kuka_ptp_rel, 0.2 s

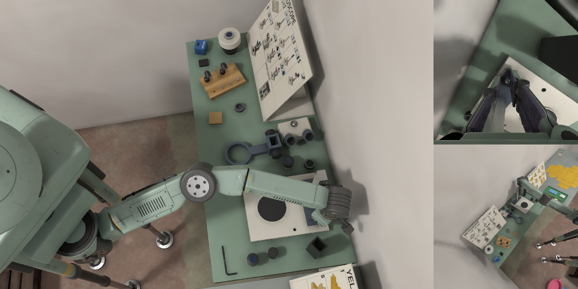R joints -59 107 120 47 62 84 35, 750 444 52, -6 7 -100, -29 -96 -5, 18. Torso joints 599. Base. Camera 735 72 1295, -30 30 -90, 84 54 -10

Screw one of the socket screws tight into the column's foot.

; hold
